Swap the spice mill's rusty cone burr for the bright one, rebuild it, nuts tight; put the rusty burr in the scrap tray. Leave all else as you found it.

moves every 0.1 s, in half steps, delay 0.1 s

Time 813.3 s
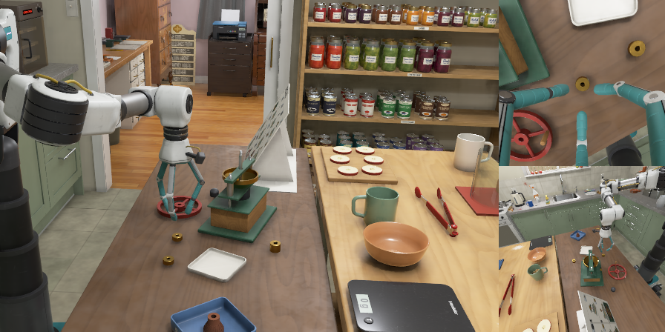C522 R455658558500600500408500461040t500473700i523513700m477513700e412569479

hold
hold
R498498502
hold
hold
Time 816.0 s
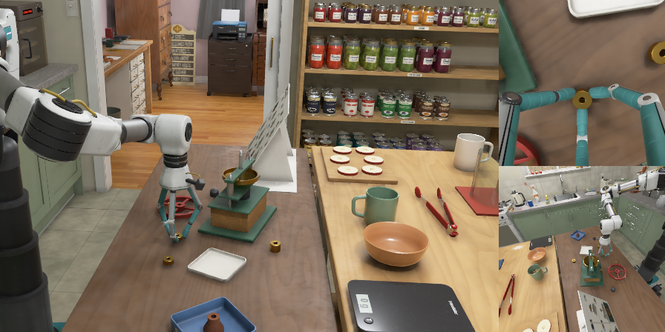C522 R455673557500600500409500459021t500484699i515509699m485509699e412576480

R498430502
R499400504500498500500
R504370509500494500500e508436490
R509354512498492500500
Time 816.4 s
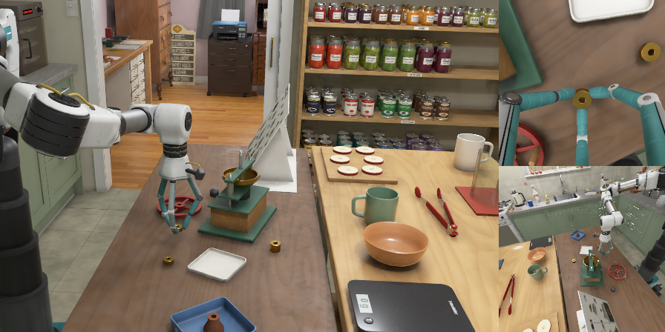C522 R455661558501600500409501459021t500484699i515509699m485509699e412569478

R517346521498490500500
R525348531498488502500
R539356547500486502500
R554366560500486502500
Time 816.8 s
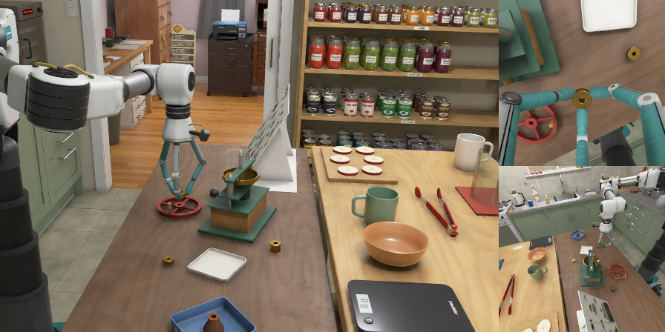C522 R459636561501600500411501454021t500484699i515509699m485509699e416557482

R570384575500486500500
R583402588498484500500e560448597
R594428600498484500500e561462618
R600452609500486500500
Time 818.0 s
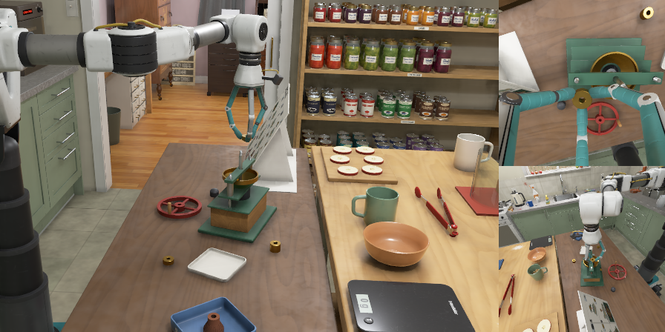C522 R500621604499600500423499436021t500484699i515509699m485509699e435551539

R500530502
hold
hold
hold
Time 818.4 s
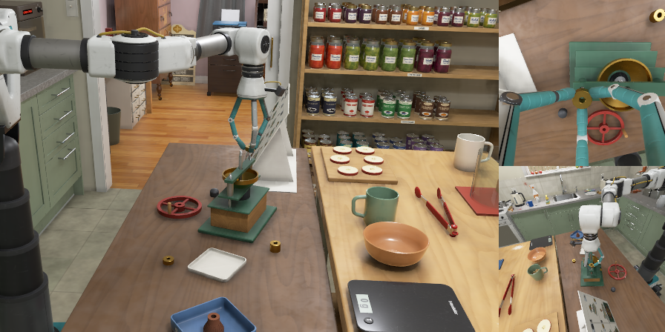C522 R501626604500600499424500435021t500484699i515509699m485509699e435553540

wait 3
R497498503
hold
hold
R497506503
R495516503
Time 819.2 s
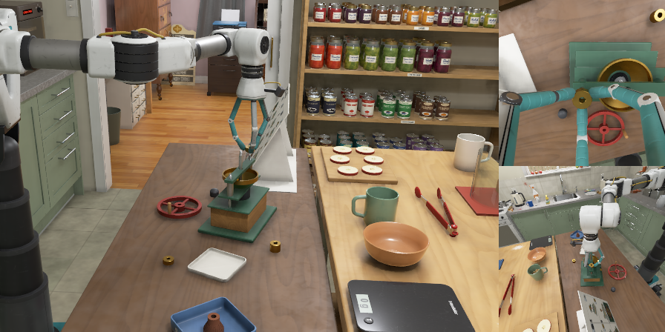C522 R501627604500600499424500435021t500484699i515509699m485509699e435553540

R495520503
R497520503
R498516502i480487491m519487492
R498518502
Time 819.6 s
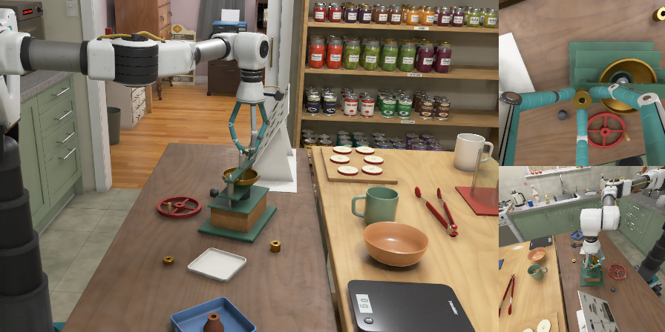C522 R501629605501600499424500435021t500484699i515509699m485509699e435555540

hold
R498516500
R498514500500500502500
Ri483486494m520488492
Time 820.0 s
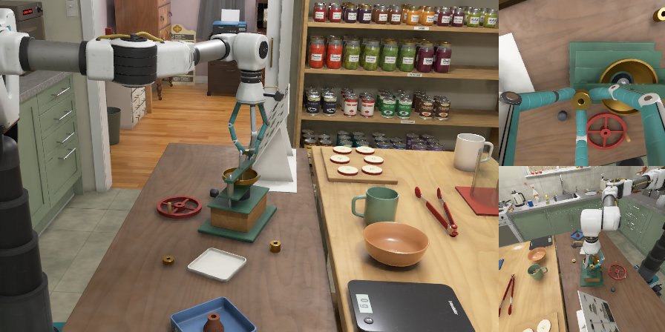C522 R501630605501600499424500435021t500483699i513509697m484508699e435555540

hold
hold
R496506501
R496500501
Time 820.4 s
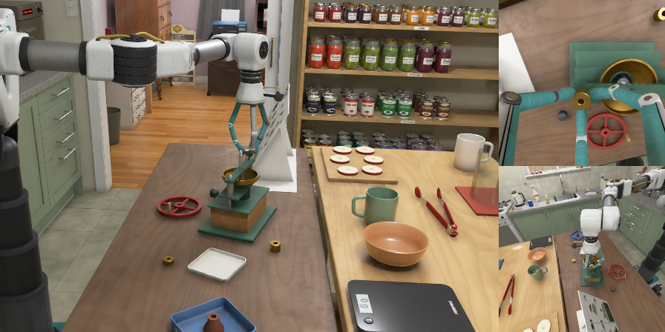C522 R501630605501600500424500435021t500483699i514509698m485508699e435555540

R498494500i484485494m521488492
R498490500
R498490500
R498490500i481486492m519487492
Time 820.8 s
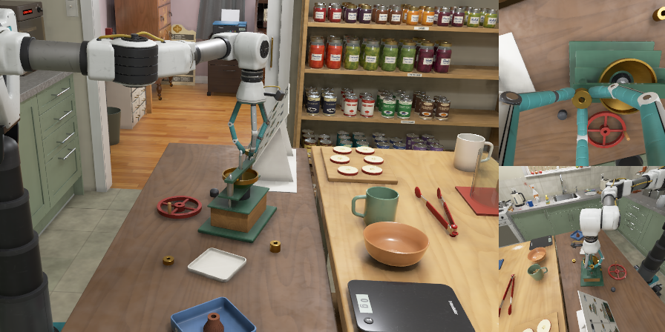C522 R501629605500600500424500435021t500483699i517507699m487509699e435555540

Ri478488491m517487492
hold
R496496501
hold
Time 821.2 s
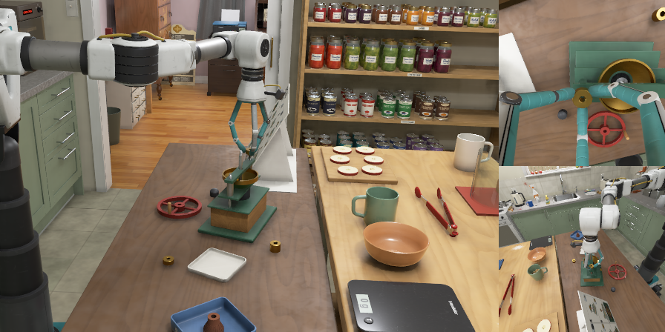C522 R501628604500600500424500435021t500483699i517507699m487509699e435555540

hold
R496498501i477489491m517487492
R496502501
R496506501
R496510501
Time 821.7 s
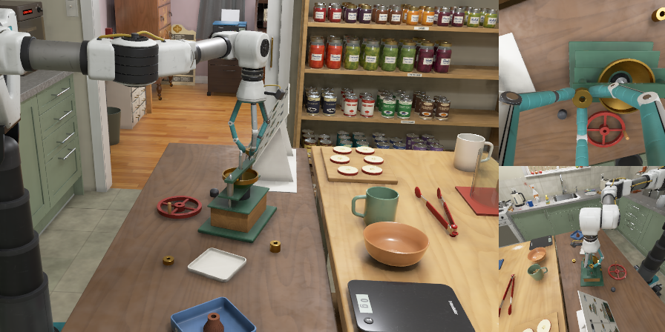C522 R501628604500600500424500435021t500483699i516508699m486508699e435555539

R496512501
R496512501
R496510501e498502500
R496506501
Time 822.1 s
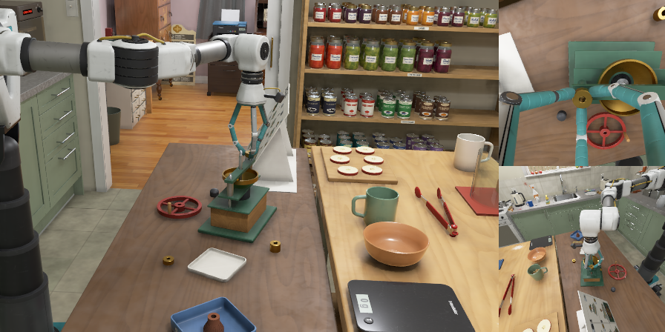C522 R501631604500600500424500435021t500483699i516508699m486508699e435556539

R496502501
hold
hold
R496500501500548500500
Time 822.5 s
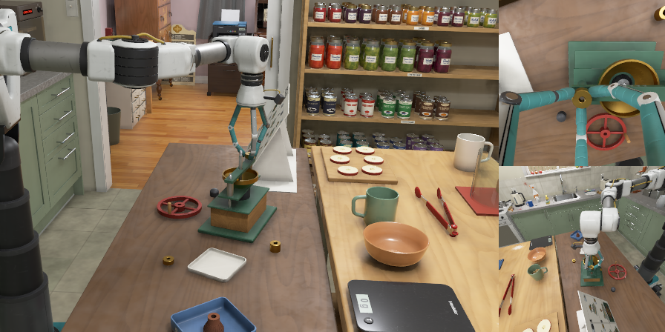C522 R501631604500600500424500435021t500483699i516507699m486507699e435556539

R496500501500596500500
R496500501500632500500e498504500
R496500501500642500500
R496500501500646500500
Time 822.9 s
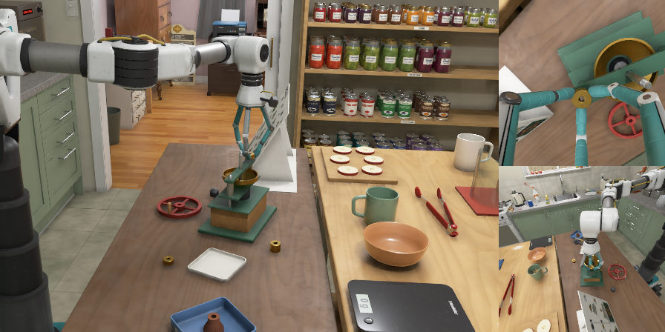C522 R501631604500600500400500503021t500483699i516507699m486507699e435556539

R496500501500648500500i478490491m518490492e498506502
R496500499500648500500
R496500499500648500500
R494500499500646500500e501506504
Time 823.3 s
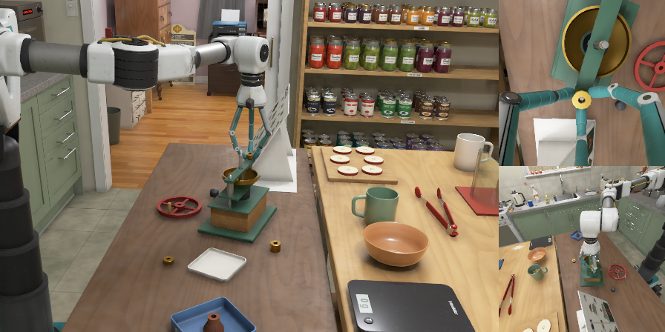C522 R501631604501600500429500571021t500483699i515508699m485508699e435557539

R494500501500646502500i480489492m520488492
R494500501500648502500
R494500501500648502500e499508506
R494500501500648500500
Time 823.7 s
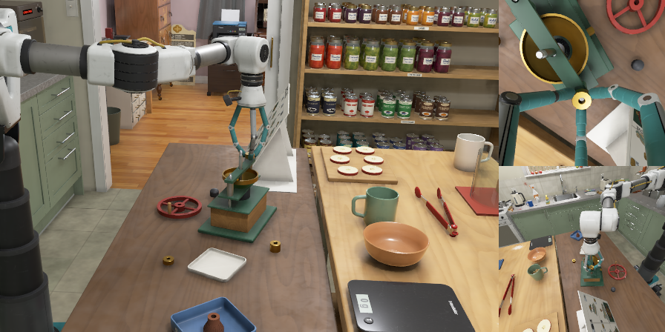C522 R501632604500600500508500600021t500484699i514509699m484508699e435558539

R494500501500648500500
R494500501500648500500t501514496i481487492m522490492e502506508
R494500501500646500500
R496500501500646500500
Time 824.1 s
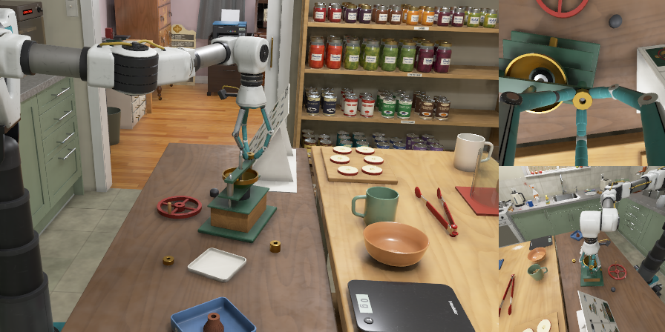C522 R501632604501600500581500559021t500484698i516509699m486509699e435559539

R495500503500646500500e499508506
R497500503500648500500i478488492m519487492
R497500503500648500500
R497500503500648500500e497508503
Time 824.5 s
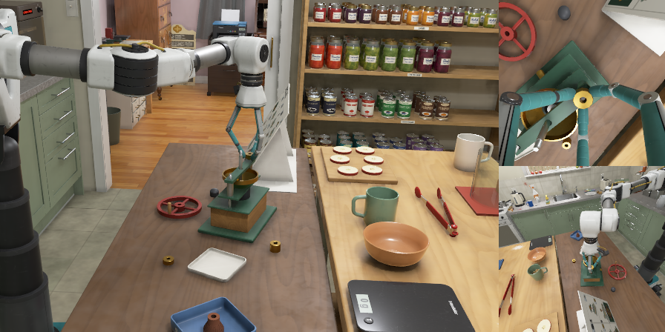C522 R501632604500600500597500478021t500484699i517508699m487509698e435560539

R497500503500648500500
R497500503500648500500t501513496i477490491m518487492
R498500502500648500500e497512505
R498500500500648500500
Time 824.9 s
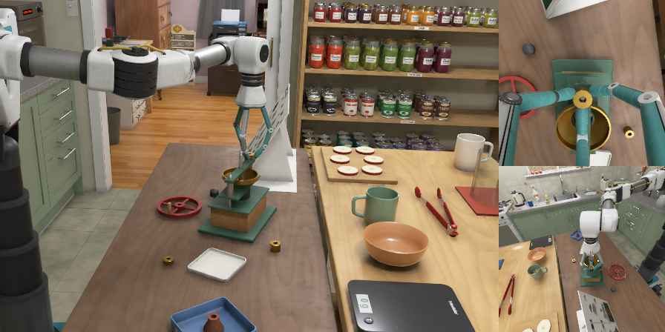C522 R501632604500600500546500411021t500484699i517508699m487509698e435562540

R498500500500640500500t501510497i482492494m513491495
R498498500500602498500t500504499i494497498m505497498
R498498500500558498500t500500499i501500500m500501500
Rt500499500i501501500m499501500
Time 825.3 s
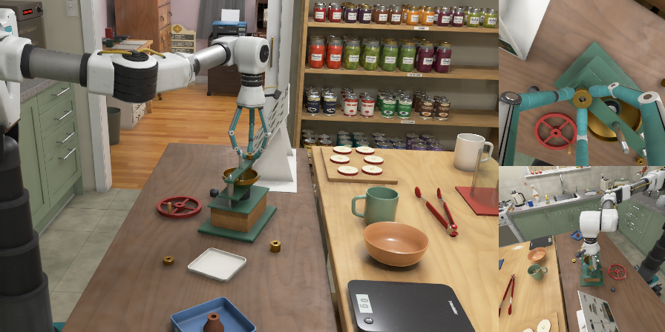C522 R501632604500600500484500401023t500482699i518508699m485509699e434564539

Rt500499500i502502500m499501500
Rt500499500i502502500m498501500
Rt500495500i504503500m495503500
Rt500494500
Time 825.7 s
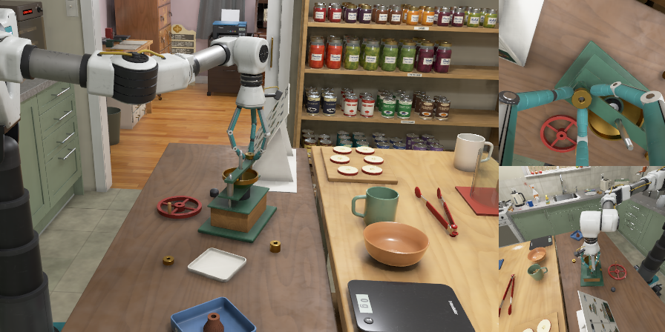C522 R501632604501600500481500402030t500479699i520510699m483511699e434564539

Ri502502500m496502500
R497496503500474500500e500492502
R497496503500428500500i500501500
R496496501500386500500
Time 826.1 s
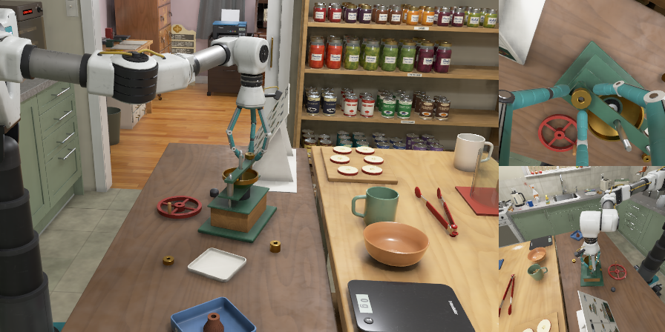C522 R501632604500600500504500400038t500474699i522512699m479513699e434563539

R496496501500362500500e502486502
R498496502500356500500
R498496502500352500500
R498498502500352500500e501488506
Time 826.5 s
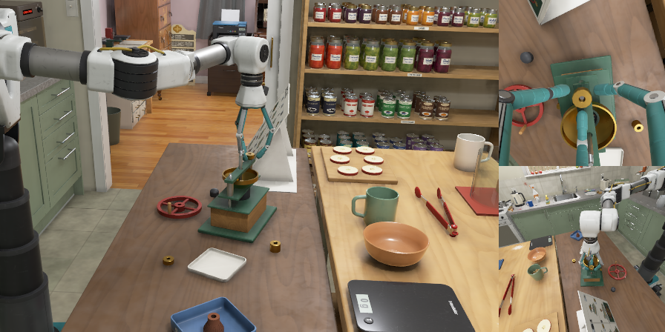C522 R501631604500600500570500428038t500474699i522512699m479513699e435561539

R497498503500352500500
R496498501500352500500
R496498501500352498500
R498498500500352498500e502490502
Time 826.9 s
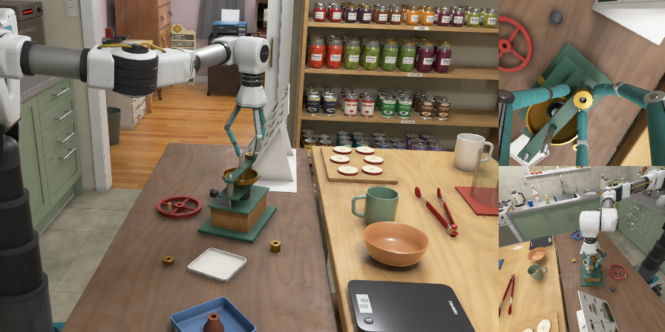C522 R501632604500600500600500506038t500474699i522512699m479513699e435560539

R498498502500352500500
R498496502498352500500
R497496503500352500500
R497498503500352500500e501494506
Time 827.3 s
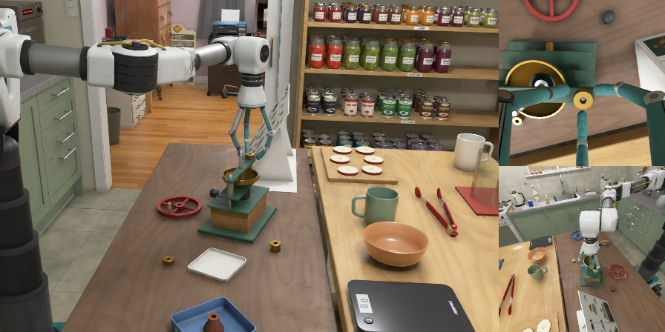C522 R501631604500600500551500586038t500474699i522512699m479513699e435559539

R496498501500352500500
R498498500500352500500
R497498503500352500500e498494502
R497498503500352500500
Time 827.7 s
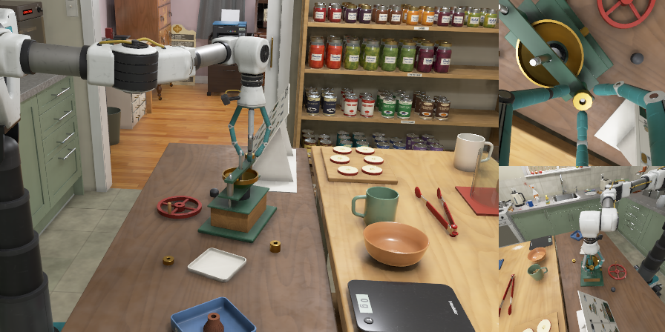C522 R501632604500600500478500597038t500474699i522512699m479513699e435558539

R497496503500352498500
R498496502500352498500e501494504
R498496500500352498500
R498496500500352500500t500504500i496498500m503498500
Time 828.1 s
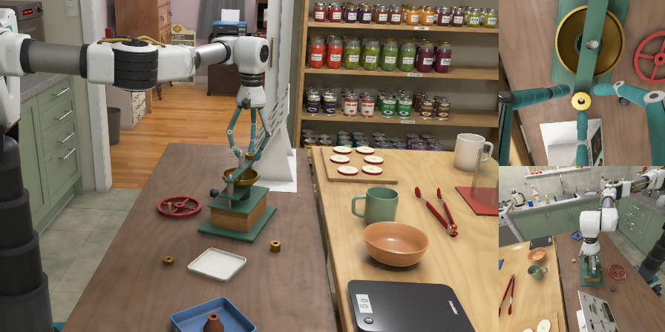C522 R501631604500600500411500546038t500474699i522512699m479513699e435557539

R496498501500352500500e501496504
R496498501500352500500t500504500i496498500
R497498503500352498500t500504500i496498500m503498500
R497498503500380500500m503498501
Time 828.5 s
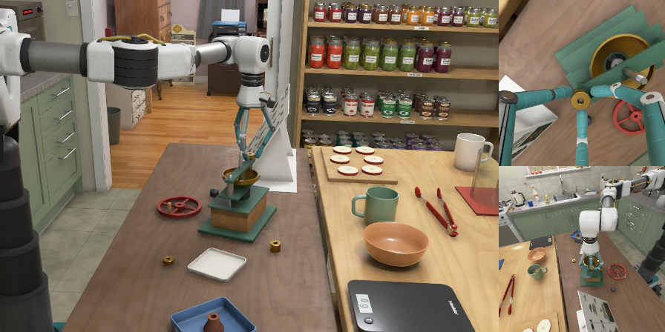C522 R501631604500600500407500463028t500479699i517510699m482511699e435556539

R498498502500428500500t500499501
R496498501500496500500t500503499i497498499m503498499e501498504
R496498501500564500500t500509497i490494496m511494495e500496502
R498498500500612498500m510494496
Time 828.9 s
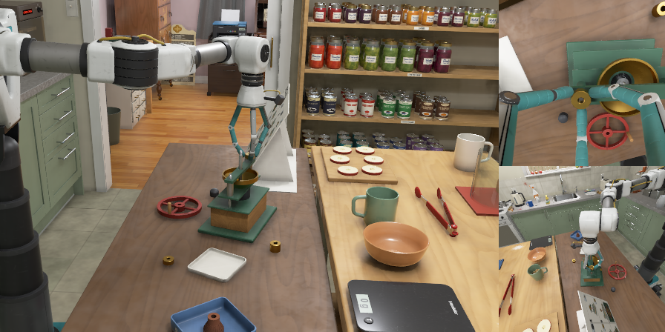C522 R501632604500600500415500447023t500481699i515508699m484509699e435556539

R498498500500638500500t500510497i488495496m511493496
R498496500500646500500t500510497i487494496m511492496
R498498500500648500500t500510497i487493495m513492495e499506504
R498498500498648500500t500511497i486492495m514491495
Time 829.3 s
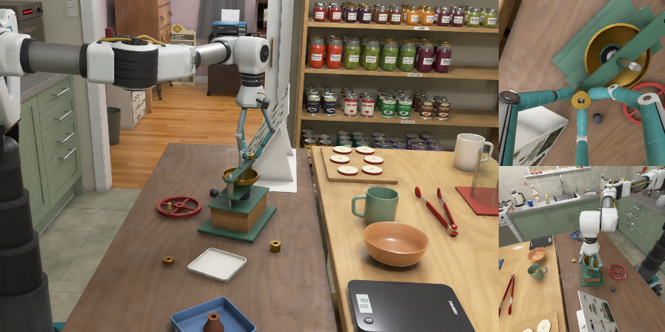C522 R501632604500600500407500536022t500482698i514508698m485510699e435557539

R498496500498648500500t500512496i484490493m516490493
R498496500500648500500t500513496i481489493m518488493e498502502
R498496498500648500500
R498496498500648500500
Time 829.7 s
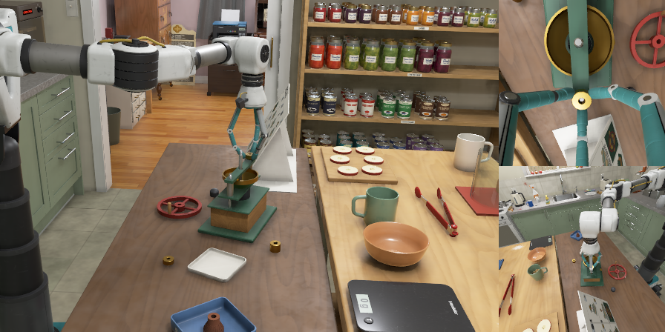C522 R501632604500600500457500590022t500483698i514509699m485509699e435557539

R496496499500648500500i481489492e501504504
R496496501500648500500
R496496501500648500500
R498498498500648500500e502506508
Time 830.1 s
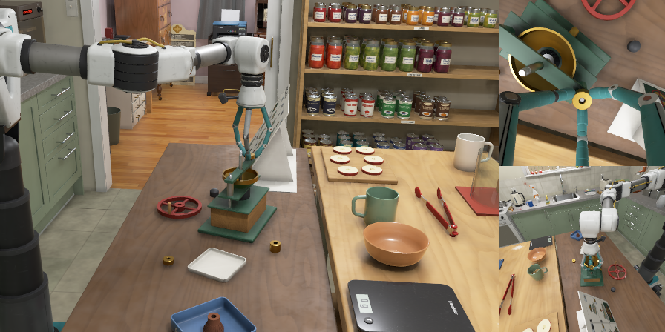C522 R501632604500600500541500591021t500483698i514509699m485509699e435558538

R498498498498650500500
R496496499498650500500
R496496501500648500500e499506504
R496496499500648500500
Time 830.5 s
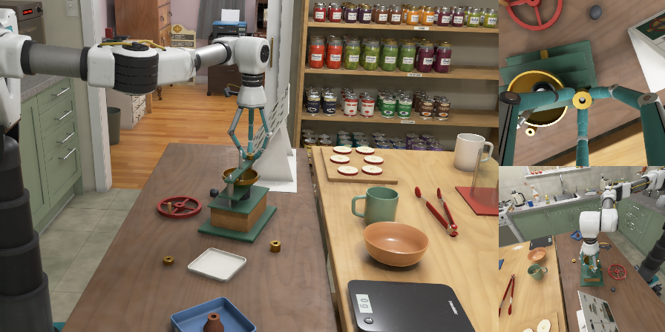C522 R501632604500600500596500528021t500483698i515508699m486509699e435560539

R496496499500648500500
R496498501500648500500e499508506
R496496501500648500500i479491492m516489493
R496496501500648500500i478491491
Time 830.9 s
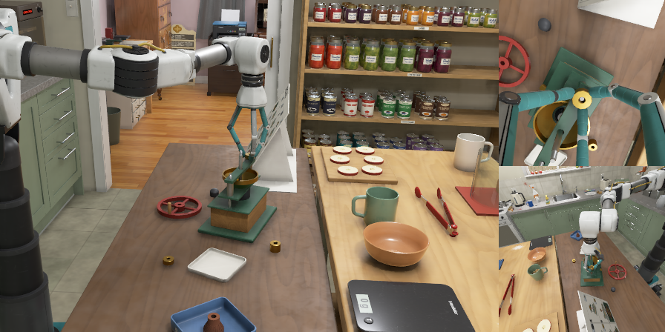C522 R501632604500600500577500436021t500483698i515508699m486509699e435561539

R496496501500648500500e499508506
R496498501498648500500
R496496501498648500500
R496496501500624500500t500507498i489495497m508495497
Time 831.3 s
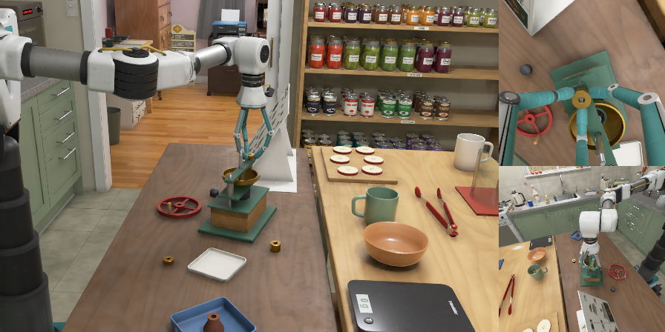C522 R501632604500600500502500400021t500482698i514508698m485508699e435563540

R496496501500580500500t500501500i500500501m500501500
R496496501500538498500t500499500i501501500m500501500
Rt500499500i501501500m499500500
R498498500t500499499i501501499m498500499
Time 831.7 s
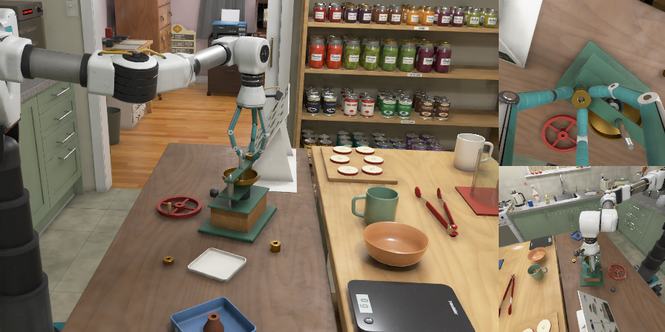C522 R501632604500600500478500403026t500480699i516509699m484510699e434564539

R498498500500502500500t500498500i502501500m498501500
Rt500497500i503502500m497502500
hold
R497498503500492500500i502502500m498501500e501494504
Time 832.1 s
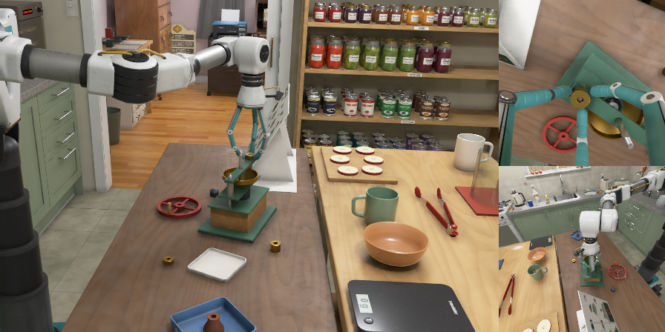C522 R501632603500600500477500403032t500476699i519510699m481511699e434564539

R497498503500450500500i502502500m498501500e500492502
R497498503500404500500t500499500
R497498503500370500500i502501501m498501501
R497496503500358500500t500499501e503486505
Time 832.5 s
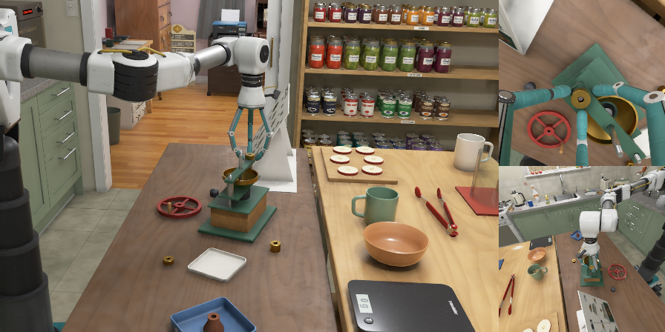C522 R501632604500600500520500402036t500475699i521512699m479512699e435563539

R498496502500354500500
R498496500500352500500
R496498501500350500500e500492500
R497498503500350500500
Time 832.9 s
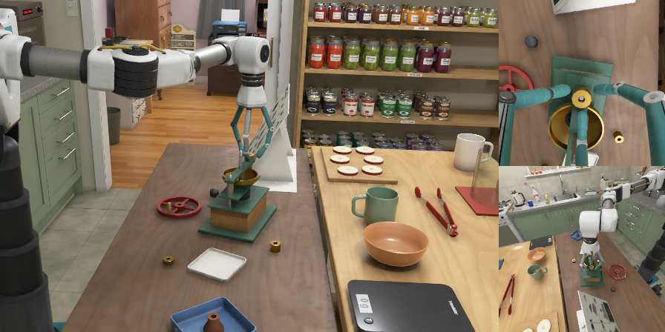C522 R501632604500600500587500451038t500475700i522513700m478513700e435561539

R497498503500350500500
R498498502500352500500e501488506
R498498502500352500500
R498496500500352500500
